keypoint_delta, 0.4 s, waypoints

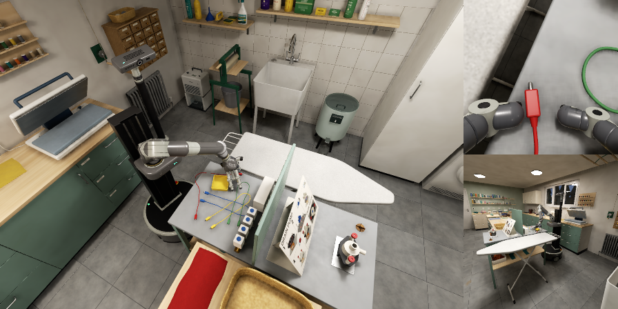R -1 1245 886, 44 89 -13, -11 -9 -99, 32, tips 0 -29 158, 30 123 158, 0 27 160, -30 125 156. Base. Camera 2134, -3 75 66, 100 4 0

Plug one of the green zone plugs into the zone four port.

R490480500500500504500500496t500500500i500502498m500500500r500500501 B500500500
